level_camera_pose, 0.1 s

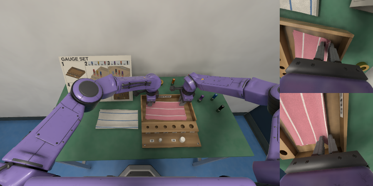R 270 679 418, 0 100 0, -3 0 100, 18. L 63 679 414, 0 100 0, -2 0 100, 18. Base. Head 0 54. Camera 711, 0 81 59, 100 0 0
R568670354500600500497500600018 L516670354500600500498500600018 B500500500 E500500

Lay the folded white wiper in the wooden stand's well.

R568669357 L516669357500600500498500600018
